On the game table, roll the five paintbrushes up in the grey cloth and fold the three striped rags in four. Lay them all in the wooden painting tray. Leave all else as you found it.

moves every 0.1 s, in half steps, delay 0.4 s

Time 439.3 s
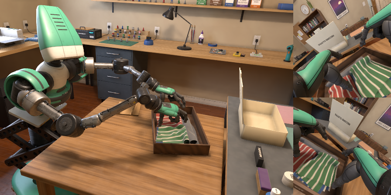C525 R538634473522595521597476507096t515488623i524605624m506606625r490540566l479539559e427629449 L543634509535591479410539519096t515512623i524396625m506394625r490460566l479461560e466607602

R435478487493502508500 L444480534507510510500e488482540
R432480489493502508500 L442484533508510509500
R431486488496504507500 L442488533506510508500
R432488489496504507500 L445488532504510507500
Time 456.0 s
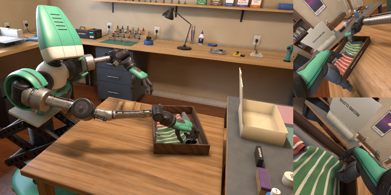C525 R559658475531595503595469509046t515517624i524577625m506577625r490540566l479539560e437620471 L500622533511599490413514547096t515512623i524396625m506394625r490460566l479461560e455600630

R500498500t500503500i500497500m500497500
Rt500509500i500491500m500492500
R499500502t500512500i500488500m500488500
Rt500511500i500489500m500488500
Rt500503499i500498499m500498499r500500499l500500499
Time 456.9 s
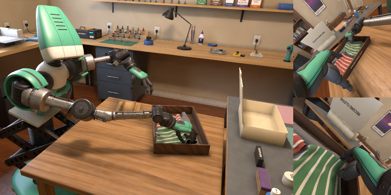C525 R559659475531595503595469509023t515527625i524565626m506566625r490540566l479539560e437621471 L500622533511599490413514547096t515512623i524396625m506394625r490460566l479461560e455600630

Rt500502500i500498500m500498500r500500497l501501498
R500500500r500500497l500500498
Rt500502500i500498500m500498500r500500497l500500498
Rt500501500l500500498
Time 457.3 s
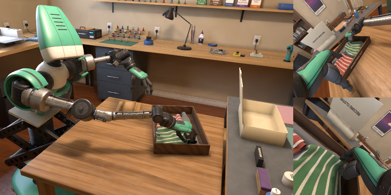C525 R559659475531595503595469509011t516536623i524561624m506562624r490540563l479539557e437621471 L500622533511599490413514547096t515512623i524396625m506394625r490460566l479461560e455600630

Rt500499500r500501498l500501498
Rt500498501r500502500l500501500
Rt500497501i500501501m500501501r500501501l500500501
Rr500500503l500499503
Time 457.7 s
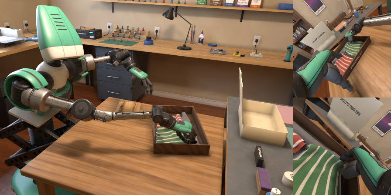C525 R559660475531595503595469509008t516537623i524559624m506560624r490540560l479540554e437621471 L500622533511599490413514547096t515512623i524396625m506394625r490460566l479461560e455600630

Rr500500503
Rr500500503l501499503
hold
Rr500500502
Rt500501500i500499500m500499500l500500501
Rt500505499i499496499m500497499
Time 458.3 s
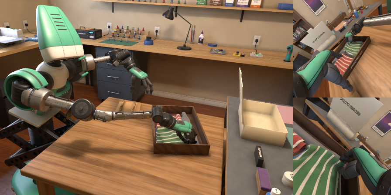C525 R559660475531595503595469509010t516535624i524560625m506561625r490541562l478540556e437621471 L500622533511599490413514547096t515512623i524396625m506394625r490460566l479461560e455600630

Rt501511497i499494498m499494498r499500498l500501498
Rt501513495i499493497m499493497r500500497
Rt501511496
Rr500500497l500501498
Rl500501498
Rr500501497l500501498
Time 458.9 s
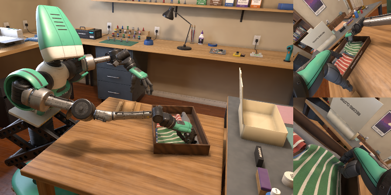C525 R559660475531595503595469509003t516539623i523556625m506558624r490541563l479540557e437621471 L500622533511599490413514547096t515512623i524396625m506394625r490460566l479461560e455600630

Rr500501497l500501498
R500498500l500501498
Rr499501498l500500498
hold
R498498499
hold
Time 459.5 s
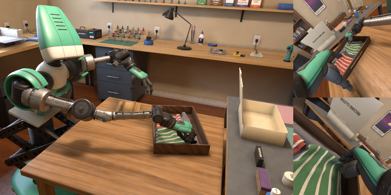C525 R559660475531595503595469509001t516541622i523557624m506556624r490542558l478542553e437621471 L500622533511599490413514547096t515512623i524396625m506394625r490460566l479461560e455600630

Rr500501500
hold
hold
R499494502
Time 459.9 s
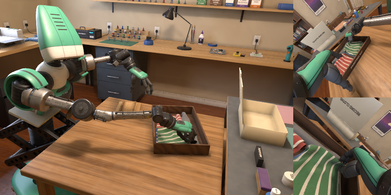C525 R559659475531595503595469509001t516541622i523557624m506556624r490542556l478542551e437621471 L500622533511599490413514547096t515512623i524396625m506394625r490460566l479461560e455600630

R499492502
R498488501
R496486499
R496484499
R496480501498500501500
R494478505
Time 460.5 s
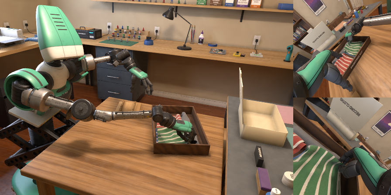C525 R559659475531595503595469509001t516541622i523557624m506556624r490543556l478542551e437621471 L500622533511599490413514547096t515512623i524396625m506394625r490460566l479461560e455600630

R494474505498502501500
R493476504
R493474504498502501500
R491476504498502501500
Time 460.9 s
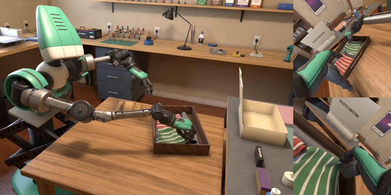C525 R558656475531595503595469509001t516541622i523557624m506556624r490543556l478542551e437622469 L500622533511599490413514547096t515512623i524396625m506394625r490460566l479461560e455600630

R493474504496502501500e498494487
R493476504
R493476504498502501500
R492478506497502503500
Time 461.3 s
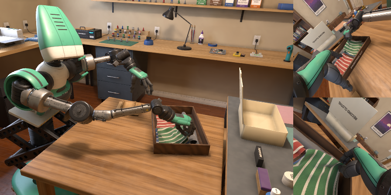C525 R557651475530595501595470508001t516541622i523557624m506556624r490543556l478542551e436622467 L500622533511599490413514547096t515512623i524396625m506394625r490460566l479461560e455600630

R493480504
R494482505498500501500
R495484503
R495484503498502501500
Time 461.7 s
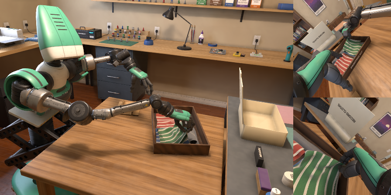C525 R555646476529596498595471507001t516541622i523557624m506556624r490543556l478542551e436621465 L500622533511599490413514547096t515512623i524396625m506394625r490460566l479461560e455600630

R496488501
R498492501
hold
hold
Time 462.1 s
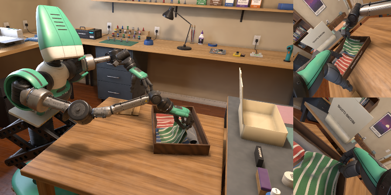C525 R554642477528596496596472507001t516541622i523557624m506556624r490543556l478542551e436620464 L500622533511599490413514547096t515512623i524396625m506394625r490460566l479461560e455600630

R498492501498500499500 L500498506
R495486503 L500498513502500501500
R492478506496502499500 L501498519502498501500
R490474507496502499500 L500498523
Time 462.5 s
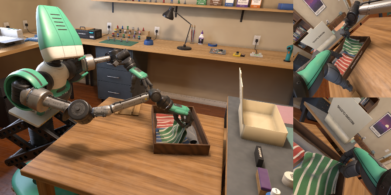C525 R554641477528596495596473507001t516541622i523557624m506556624r490543556l478542551e436620464 L500622533511599490413514547096t515512623i524396625m506394625r490460566l479461560e455600630

R486468511496502499500 L502500530502496501500
R486464513494502498500 L503500534
R486458513494502498500 L504498537501496502500
R484456512494504498500 L503498540501496502500
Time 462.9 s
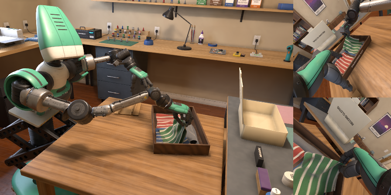C525 R553638478528596494596473507001t516541622i523557624m506556624r490543556l478542551e436620464 L500622535510599491413513547096t515512623i524396625m506394625r490460566l479461560e454600631

R483456514494504498500 L504500545501494502500
R485456514492504498500 L503500547504494501500
R485454514492502498500 L505502547504494501500
R485454514494502498500 L507502548501494502500
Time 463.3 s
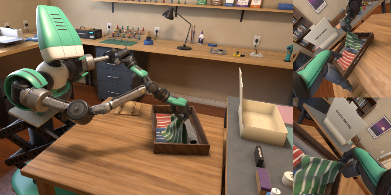C525 R550631480529595489596472506001t516541622i523557624m506556624r490543556l478542551e435619462 L501622542510599492412512545096t515512623i524396625m506394625r490460566l479461560e451601636

R487454515495504496500 L507504546501494502500
R489454516495504494500 L506502543
R489458516495504496500 L503504538502496501500
R489460516495504496500 L504504537502496501500
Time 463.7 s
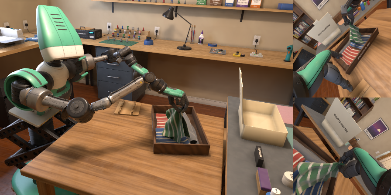C525 R547622482530594484595470505001t516541622i523557624m506556624r490543556l478542551e436616462 L502622552509599494410511541096t515512623i524396625m506394625r490460566l479461560e447601641

R490460514495504496500e501478502 L505504533503496503500
R492464512495502494500 L504502530501496502500
R493468510495502494500 L503502526502496501500
R493474510497502497500 L502502523502496501500
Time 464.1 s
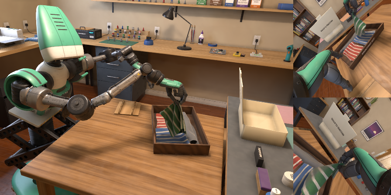C525 R545614485532593481595468504001t516541622i523557624m506556624r490543556l478542551e436613463 L503623560508600495408509539096t515512623i524396625m506394625r490460566l479461560e442602647

R493474510496502499500 L502502521
R494476507497502497500 L503500518500498500500
R494482505 L502500515500498500500
R497486503499502498500 L501500511
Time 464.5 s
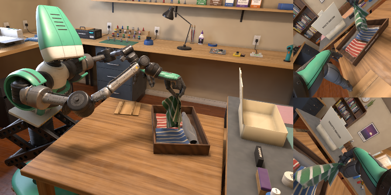C525 R543606487535591476594465503001t516541622i523557624m506556624r490543556l478542551e437610464 L504624567507600496407508536096t515512623i524396625m506394625r490460566l479461560e438603649

R499490504 L500500506
hold
hold
hold
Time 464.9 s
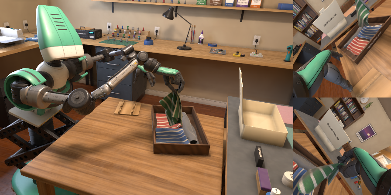C525 R542600489536589474593463502001t516541622i523557624m506556624r490543556l478542551e437607465 L504624571507600497406507534096t515512623i524396625m506394625r490460566l479461560e436603651

hold
hold
hold
hold
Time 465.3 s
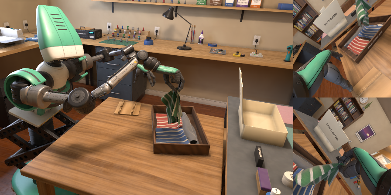C525 R542599490537589473593462502001t516541622i523557624m506556624r490543556l478542551e437607465 L504624572507600497406507534096t515512623i524396625m506394625r490460566l479461560e436603651

hold
hold
hold
hold
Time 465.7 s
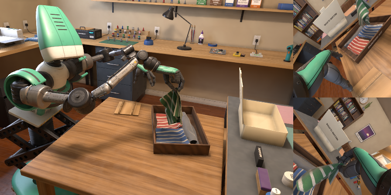C525 R542599490537589473593462502001t516541622i523557624m506556624r490543556l478542551e437607465 L504624572507600497406507534096t515512623i524396625m506394625r490460566l479461560e436603651

hold
hold
hold
hold
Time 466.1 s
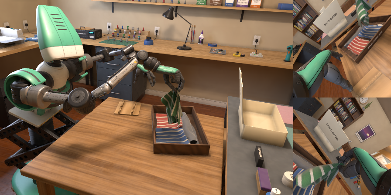C525 R542599490537589473593462502001t516541622i523557624m506556624r490543556l478542551e437607465 L504624572507600497406507534096t515512623i524396625m506394625r490460566l479461560e436603651

hold
hold
hold
hold
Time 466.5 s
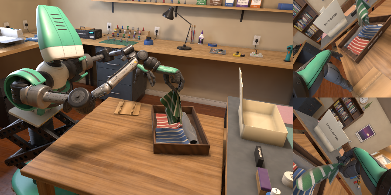C525 R542599490537589473593462502001t516541622i523557624m506556624r490543556l478542551e437607465 L504624572507600497406507534096t515512623i524396625m506394625r490460566l479461560e436603651

hold
hold
hold
hold
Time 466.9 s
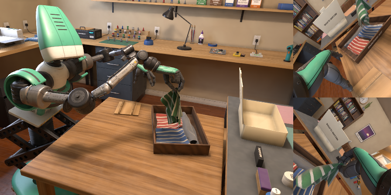C525 R542599490537589473593462502001t516541622i523557624m506556624r490543556l478542551e437607465 L504624572507600497406507534096t515512623i524396625m506394625r490460566l479461560e436603651

hold
hold
hold
hold
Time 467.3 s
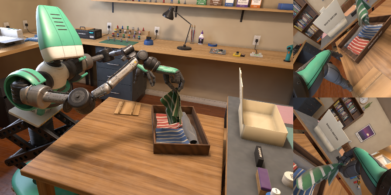C525 R542599490537589473593462502001t516541622i523557624m506556624r490543556l478542551e437607465 L504624572507600497406507534096t515512623i524396625m506394625r490460566l479461560e436603651

hold
hold
hold
hold
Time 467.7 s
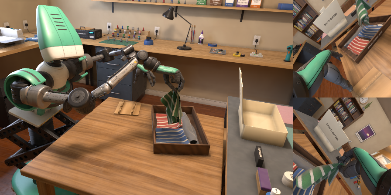C525 R542599490537589473593462502001t516541622i523557624m506556624r490543556l478542551e437607465 L504624572507600497406507534096t515512623i524396625m506394625r490460566l479461560e436603651

hold
hold
hold
R498492501 L498492499
R496476501e497488512 L498478499e501490498
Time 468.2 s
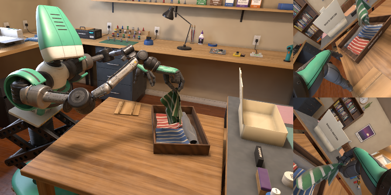C525 R542599490537589473593462502001t516541622i523557624m506556624r490543556l478542551e437607465 L504624572507600497406507534096t515512623i524396625m506394625r490460566l479461560e436603651

R494456500e491472522 L496462501501500498500e497480495
R493442502499500498500e487458530 L496448501e498472493
R493442502e485452529 L496444501e498470491
R498450499e486450527 L498448499e498470491
R502458499e485450523 L500458500500500500500e496468493
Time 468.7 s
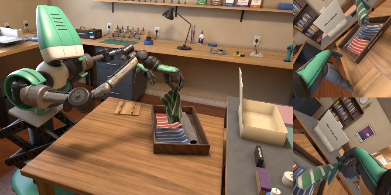C525 R542598490537589473593462502001t516541622i523557624m506556624r490543556l478542551e437606466 L504623572507600497406507534096t515512623i524396625m506394625r490460566l479461560e436603651

R502464499e486452521 L502462501e493470494
R500462500e484452518 L500462500e493468494
R500460500e486450519 L500460500e494468492
R500464500e486452519 L500464500e496472493
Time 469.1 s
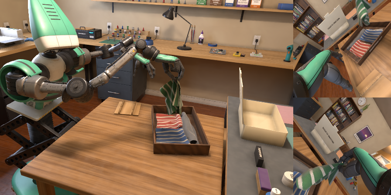C525 R541585490538589473592461502001t516541622i523557624m506556624r490543556l478542551e434596472 L503611572508600497406508534096t515512623i524396625m506394625r490460566l479461560e436596649

R500466500e486452521 L501464498e497476489
R502468501e485448523 L502464499e497474489
R502474501500500500500e485450523 L501472498e495474490
R502488499e491468518 L500486500499500502500e497492489
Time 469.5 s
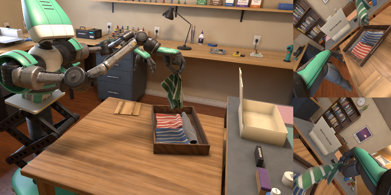C525 R541577490537589473592462502001t516541622i523557624m506556624r490543556l478542551e431585476 L504603572508600497406508534096t515512623i524396625m506394625r490460566l479461560e434589648

R502500499e497490512 L502500501e502508492
R502508499e503506505
R502502499500500500500e504502499
Re502498499
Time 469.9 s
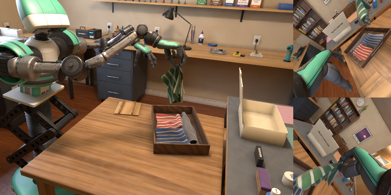C525 R541570490537589473592462502001t516541622i523557624m506556624r490543556l478542551e428574481 L504595572507600498406508534096t515512623i524396625m506394625r490460566l479461560e434584646

R496492501500500500500
hold
B496496496
B489488488
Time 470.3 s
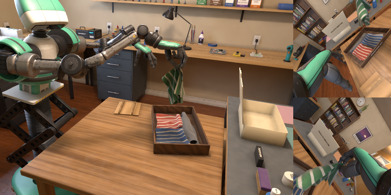C525 R542571490537589473593462502001t516541622i523557624m506556624r490543556l478542551e428574482 L505596572506600497406507534096t515512623i524396625m506394625r490460566l479461560e433585645

B480478477
B472469469
L488490490 B467464464
B466462462
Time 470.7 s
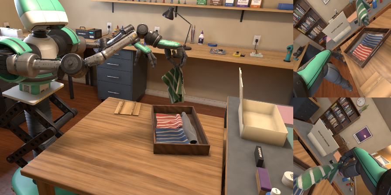C525 R541571489536589473593463502001t516541622i523557624m506556624r490543556l478542551e427573482 L504596572506600497406507534096t515512623i524396625m506394625r490460566l479461560e433585644

B468465463
B473470469
B480478477
B489488487
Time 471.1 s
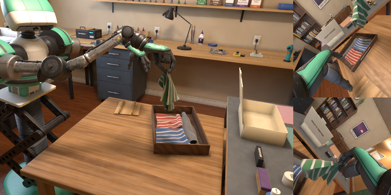C525 R523571465534589470593463494001t516541622i523557624m506556624r490543556l478542551e409573467 L493596550506600497409507542096t515512623i524396625m506394625r490460566l479461560e428585629

hold
hold
hold
hold
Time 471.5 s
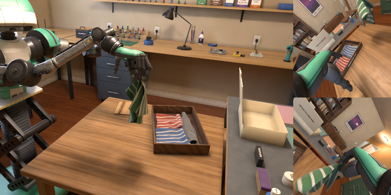C525 R499570440532589467591462485001t516541622i523557624m506556624r490543556l478542551e387573453 L477595528506600497414507550096t515512623i524396625m506394625r490460566l479461560e421585612

hold
R495496496
hold
hold
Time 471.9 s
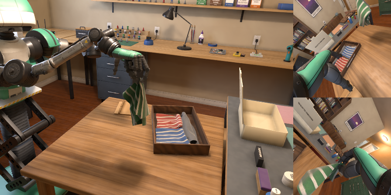C525 R499571440531589467592463485001t516541622i523557624m506556624r490543556l478542551e385573452 L478596527506600496414507550096t515512623i524396625m506394625r490460566l479461560e421585611

hold
hold
hold
hold
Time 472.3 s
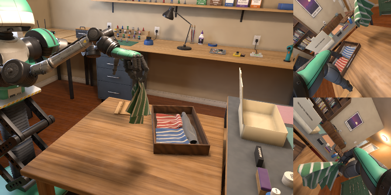C525 R498571439531589467591462485001t516541622i523557624m506556624r490543556l478542551e385573452 L477595526506600496414507551096t515512623i524396625m506394625r490460566l479461560e421585611

hold
hold
hold
hold
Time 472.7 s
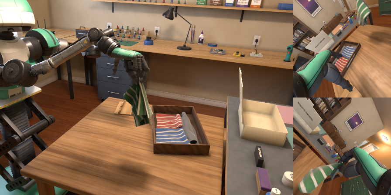C525 R498571439531589467591462485001t516541622i523557624m506556624r490543556l478542551e385573452 L477596527506600496414507551096t515512623i524396625m506394625r490460566l479461560e421585611

hold
hold
hold
hold
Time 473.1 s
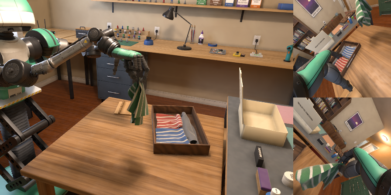C525 R498571439531589467591462485001t516541622i523557624m506556624r490543556l478542551e385573452 L477596527506600496414507551096t515512623i524396625m506394625r490460566l479461560e421585611

hold
hold
hold
hold
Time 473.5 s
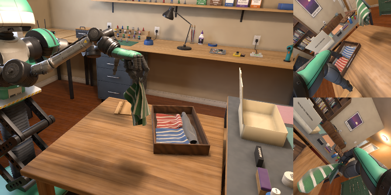C525 R498571439531589467591462485001t516541622i523557624m506556624r490543556l478542551e385573452 L477596527506600496414507551096t515512623i524396625m506394625r490460566l479461560e421585611

hold
hold
hold
hold
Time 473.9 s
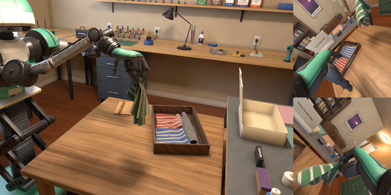C525 R498571439531589467591462485001t516541622i523557624m506556624r490543556l478542551e385573452 L477596527506600496414507551096t515512623i524396625m506394625r490460566l479461560e421585611

hold
hold
hold
hold
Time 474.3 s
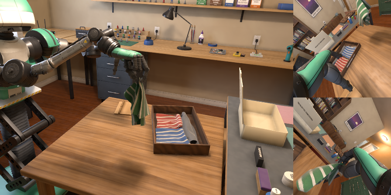C525 R498571439531589467591462485001t516541622i523557624m506556624r490543556l478542551e385573452 L477596527506600496414507551096t515512623i524396625m506394625r490460566l479461560e421585611

hold
hold
hold
hold
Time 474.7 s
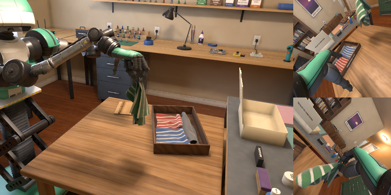C525 R498571439531589467591462485001t516541622i523557624m506556624r490543556l478542551e385573452 L477596527506600496414507551096t515512623i524396625m506394625r490460566l479461560e421585611

hold
R494500507493498502500
R485502514486496504500
R479504521479492506500e494518479
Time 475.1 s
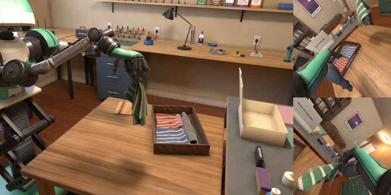C525 R498571439531589467591462485001t516541622i523557624m506556624r490543556l478542551e385573452 L477596527506600496414507551096t515512623i524396625m506394625r490460566l479461560e421585611

R474506526474492509500e491514472
R470508531470490510500e491512472
R469510535468488511500e492516479
R469508535468488511500
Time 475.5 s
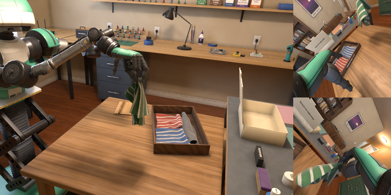C525 R498571440530588464592463487001t516541622i523557624m506556624r490543556l478542551e385575452 L477596527506600496414507551096t515512623i524396625m506394625r490460566l479461560e421585611

R468510532468488509500
R468510530467486507500
R471510529465486504500
R471512529465486504500
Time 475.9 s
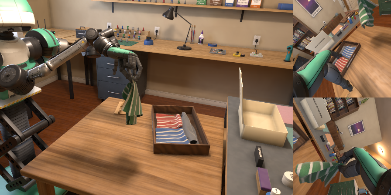C525 R491572445528580447595468502001t516541622i523557624m506556624r490543556l478542551e383578446 L477596527506600496414507551096t515512623i524396625m506394625r490460566l479461560e421585611

R471512527466486503500
R473512528468486501500
R474510524468486501500
R475510522470486502500
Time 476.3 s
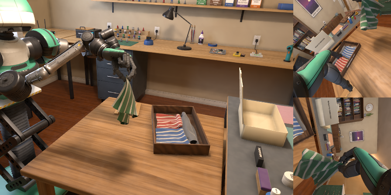C525 R485574451531566432595475518000t517541622i523557624m506556624r490543556l478542551e381583443 L477596527506600496414507551096t515512623i524396625m506394625r490460566l479461560e421585611

R478510519475488501500
R483508516479490500500
R485506514482492499500i499494498
R488504511485494500500
